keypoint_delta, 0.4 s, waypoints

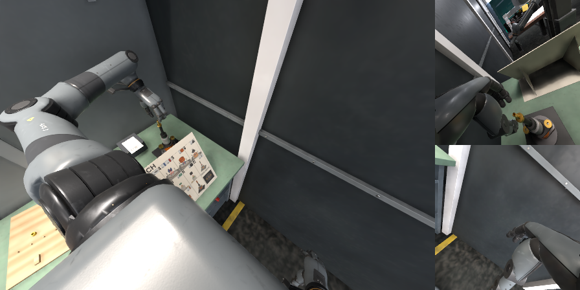R 305 711 -23, -1 100 1, 64 0 76, 96, tips 17 -13 122, 29 106 123, 6 107 125, -18 107 121. L -295 462 539, 0 100 1, -91 -1 41, 38, tips 17 -20 123, 26 -74 125, 6 -74 124, -13 -40 66. Base. Head 40 52. Camera 1545, 0 78 62, 100 0 0

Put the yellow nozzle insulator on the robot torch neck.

R500500500500500500500500500t500500500i500500500m500500500r500500500 L500487500495501501503501498t500500500i500500500m500500500r500500500 B500500500
